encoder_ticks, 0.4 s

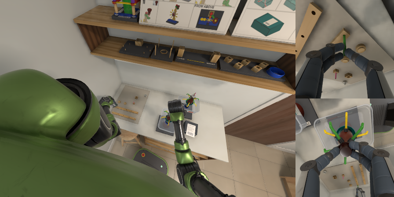R joints -37 8 108 -23 -83 -147, 484 28 295, 0 0 -100, -100 0 0, 19, tips 0 -19 145, 12 17 146, -12 18 147. L joints 59 11 64 35 -37 154, 407 610 71, 26 -14 -96, 67 74 7, 0, tips 0 8 145, 12 -9 146, -12 -9 146. Torso joints 786. Base. Camera 95 37 1019, 48 26 -83, 48 -88 0
1630,2137,3280,1787,1107,372,19,0,-19,145,12,17,146,-12,18,147,2718,2172,2775,2444,1627,3796,0,0,8,145,12,-9,146,-12,-9,146,786,0,0,2048

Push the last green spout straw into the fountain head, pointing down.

1608,2160,3252,1686,1028,539,29,0,-23,145,12,22,146,-12,23,147,2683,2118,2928,2411,1542,3783,0,0,1,142,12,-4,143,-12,-2,143,786,0,0,2048
